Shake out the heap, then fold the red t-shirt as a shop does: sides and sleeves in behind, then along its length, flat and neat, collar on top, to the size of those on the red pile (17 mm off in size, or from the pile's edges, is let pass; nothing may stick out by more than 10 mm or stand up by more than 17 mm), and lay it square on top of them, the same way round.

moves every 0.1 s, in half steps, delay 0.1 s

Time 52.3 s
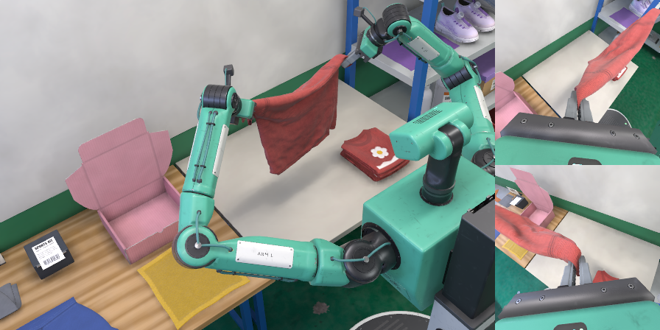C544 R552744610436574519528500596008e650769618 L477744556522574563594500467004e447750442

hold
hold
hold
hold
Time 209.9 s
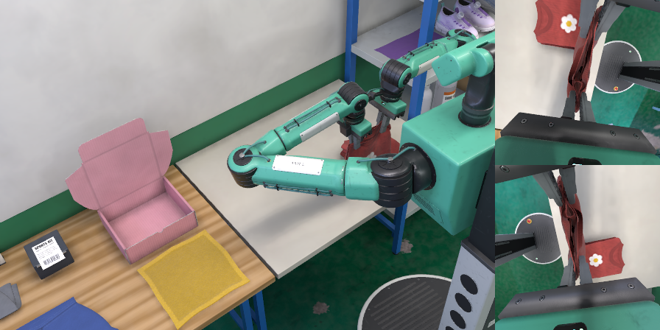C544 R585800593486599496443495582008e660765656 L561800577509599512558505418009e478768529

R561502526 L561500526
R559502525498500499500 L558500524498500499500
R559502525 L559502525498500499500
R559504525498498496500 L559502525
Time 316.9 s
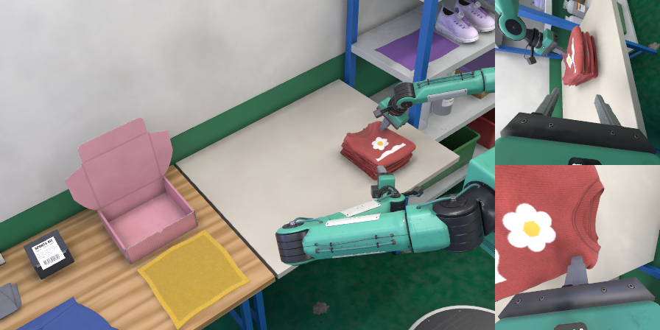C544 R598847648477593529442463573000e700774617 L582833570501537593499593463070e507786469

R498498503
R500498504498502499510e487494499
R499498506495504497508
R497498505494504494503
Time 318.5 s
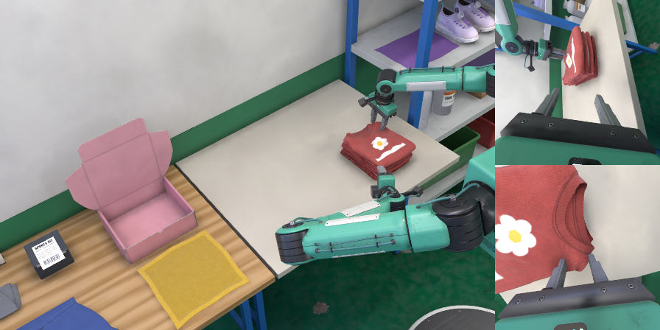C544 R594846653494599509447489584043e683773614 L582833570501537593499593463070e508786469

R499498506
R499498506498500499507
R499498506498500499500
R500498504
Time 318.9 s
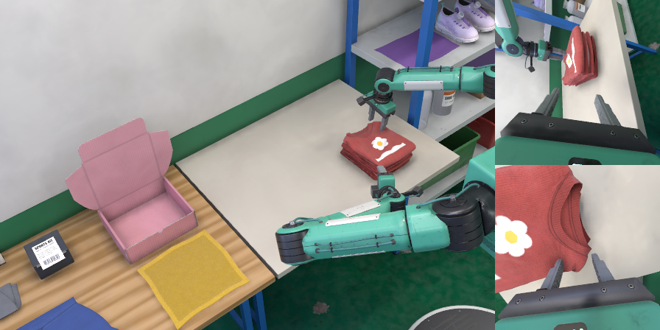C544 R594846654495600508448491585056e680774613 L582833570501537593499593463070e507786469

R499498502
hold
hold
hold
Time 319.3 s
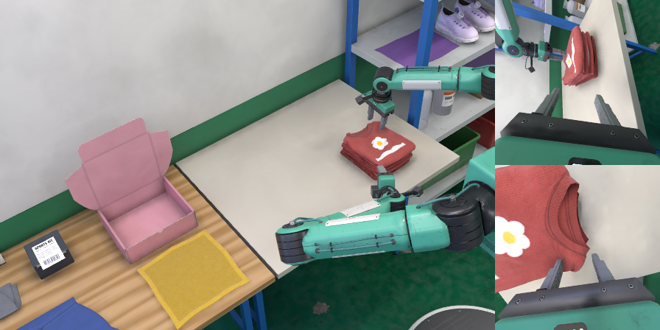C544 R593846655496600507448491585056e679774613 L582833570501537593499593463070e507786469

R503486499 L505496512491494499493
R503476499 L506492525483486497487
R503472499502502501500 L510490531479484497500
R504474498 L510492531478484499493
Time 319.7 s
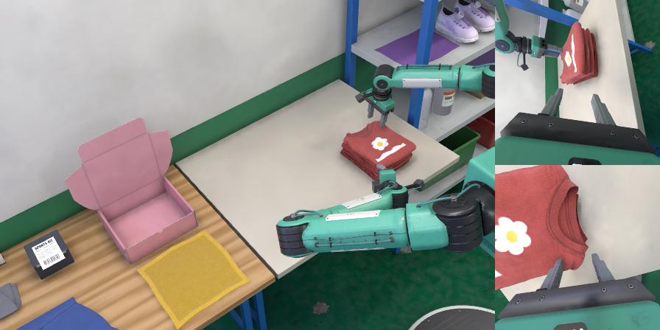C544 R593843655495600508448491585056e680773613 L582832574496545589503589455057e508785475

R503472499502500501500 L509492528478484499500
R505474496502498501491 L507492527478486499490
R515476479507498504500e531486511 L507496532476484497500
R526480460512496507491e559482518 L506500538477484496490
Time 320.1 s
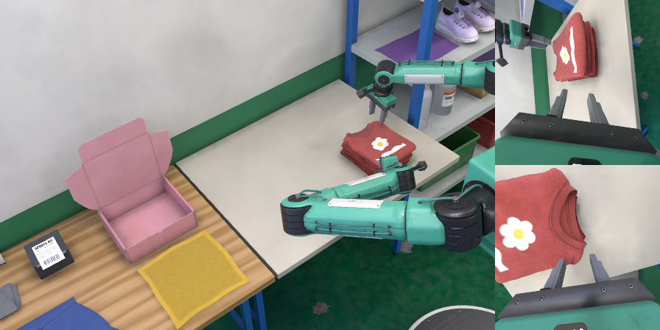C544 R593838655495599510448489585047e681770614 L583831581487559579510580441040e511781489

R533482452511494509500 L510502538476484493500e524478565
R530482448511494509491 L507500539476482493490e526480562
R529482450513494510500 L507498539476482493500e530482559
R529484450512492507490 L507502536476484493493
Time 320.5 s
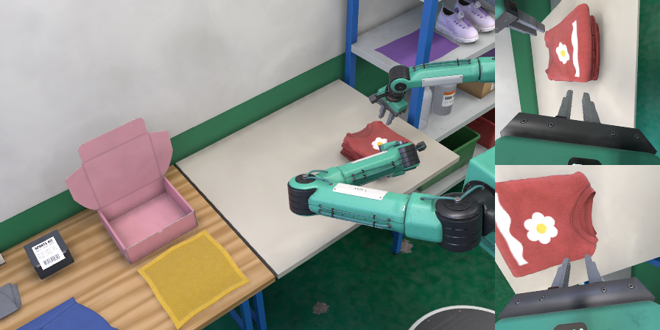C544 R600834644487597519446477581029e696766618 L585832589481573565522568430020e517777503

R530492448512492507500 L506502534478486494500
R532502445511492509490 L507504532481488493495
R533506443509492508500 L506508529483490493500
R534504441509492508491 L508508530482490492494
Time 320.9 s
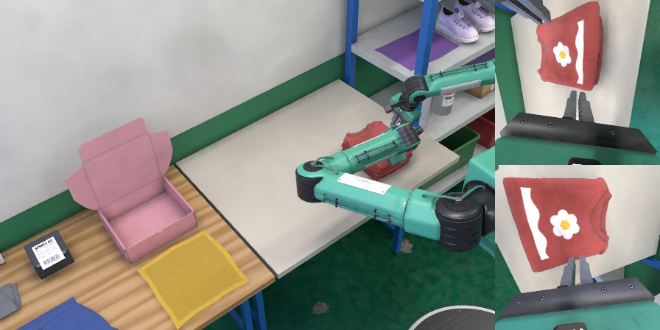C544 R607834632479594527443466574009e710766619 L586833598479585549534553422006e524775515

R533506440509492508500 L507506532482490492500
R531506447509494508500 L506504529483490493500
R520504465 L503502515
R507500488502498501500 L501500503498498499500
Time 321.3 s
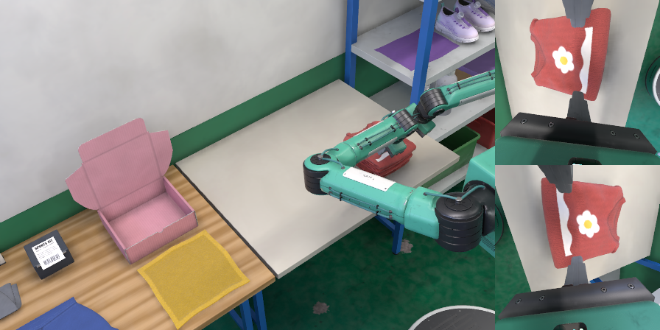C544 R613835622473591532442458569000e717767618 L587835604481591538541542419000e528775521

hold
hold
hold
hold
R498508496500494500500 L506510501500506500500
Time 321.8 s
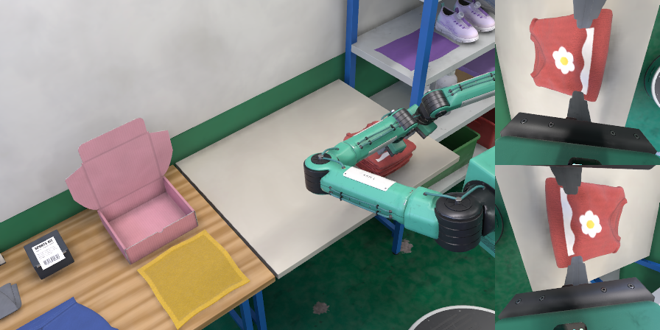C544 R613835621473591532441458569000e718768618 L587835604481591538541542419000e529775521

R494520494500488500500 L510520503500512500500
R494524494500488500500 L510524506500514500500
R494522494500488500500e496508500 L510522506500512500500
R496518495e497504501 L507518504500508500500
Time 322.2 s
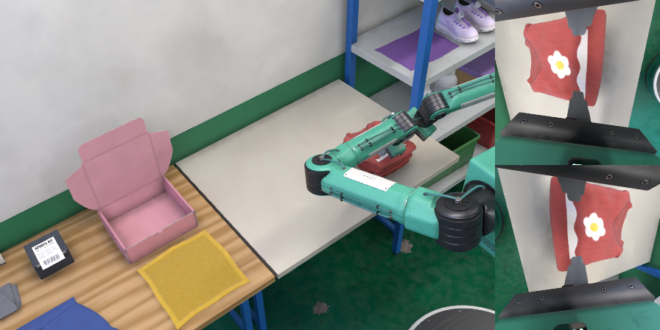C544 R612839621471591530437458565000e718769618 L589839605483591539536542417000e530777522

R498514499502496501500e496504500 L502512501
R500512500 L498510499
R500510500500500500500 L498512499
R500510500 L500514500
